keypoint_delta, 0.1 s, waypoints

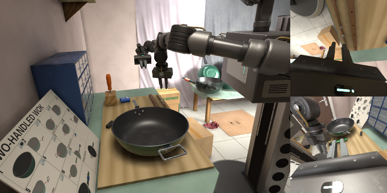R -20 228 1093, 6 28 -96, -100 0 -6, 12. L 97 344 1032, 10 96 27, -94 0 34, 20. Base. Camera 475, -2 36 93, 100 5 0

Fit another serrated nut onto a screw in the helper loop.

R500499501502502501502501500 L501535501500499501500499500 B500500500
